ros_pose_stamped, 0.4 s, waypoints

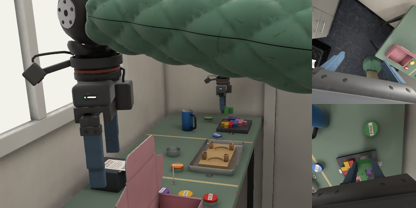R 426 -916 96, 0 -1 -100, -30 -95 1, 38. L 766 423 387, 0 0 -100, 0 -100 0, 110. Base. Camera 661 913 593, 6 -97 -25, -100 -5 -5
right_pose: {position: {x: 0.4263, y: -0.9157, z: 0.0961}, orientation: {x: 0.988, y: -0.152, z: 0.000, w: 0.003}}
right_gripper: {position: 0.0382}
left_pose: {position: {x: 0.7664, y: 0.4227, z: 0.3867}, orientation: {x: 1.000, y: 0.000, z: -0.001, w: 0.000}}
left_gripper: {position: 0.1100}
base: {forward: 0.0000, left: 0.0000, turn_left: 0.000}

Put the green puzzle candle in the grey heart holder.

right_pose: {position: {x: 0.4180, y: -0.9101, z: 0.0681}, orientation: {x: 0.988, y: -0.156, z: -0.001, w: 0.001}}
right_gripper: {position: 0.0285}
left_pose: {position: {x: 0.7685, y: 0.4208, z: 0.3867}, orientation: {x: 1.000, y: 0.000, z: 0.000, w: 0.000}}
